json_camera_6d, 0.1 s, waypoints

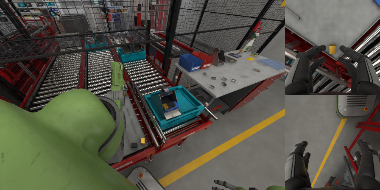R 434 506 459, 0 70 72, -73 -49 48, 126, tips 18 -74 147, 18 74 147, -18 74 147, -18 -74 147. L -199 -42 922, 0 70 72, -86 -37 36, 34, tips 18 25 147, 18 -25 147, -18 -25 147, -18 25 147. Base. Head 43 46. Camera 726, 0 -70 -72
{"right": {"position": [0.434, 0.506, 0.459], "rotation": [-0.682, 0.525, -0.510, -0.732, -0.489, 0.475], "gripper": 0.126, "thumb": [0.018, -0.074, 0.147], "index": [0.018, 0.074, 0.147], "middle": [-0.018, 0.074, 0.147], "ring": [-0.018, -0.074, 0.147]}, "left": {"position": [-0.199, -0.042, 0.922], "rotation": [-0.516, 0.616, -0.595, -0.857, -0.371, 0.359], "gripper": 0.034, "thumb": [0.018, 0.025, 0.147], "index": [0.018, -0.025, 0.147], "middle": [-0.018, -0.025, 0.147], "ring": [-0.018, 0.025, 0.147]}, "base": [0.000, 0.000, 0.000], "head": [0.750, 0.799]}

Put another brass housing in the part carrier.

{"right": {"position": [0.434, 0.507, 0.459], "rotation": [-0.682, 0.525, -0.509, -0.731, -0.490, 0.474], "gripper": 0.126, "thumb": [0.018, -0.074, 0.147], "index": [0.018, 0.074, 0.147], "middle": [-0.018, 0.074, 0.147], "ring": [-0.018, -0.074, 0.147]}, "left": {"position": [-0.199, -0.041, 0.922], "rotation": [-0.517, 0.615, -0.595, -0.856, -0.371, 0.360], "gripper": 0.035, "thumb": [0.018, 0.025, 0.147], "index": [0.018, -0.026, 0.146], "middle": [-0.018, -0.025, 0.147], "ring": [-0.018, 0.026, 0.146]}, "base": [0.000, 0.000, 0.000], "head": [0.747, 0.799]}
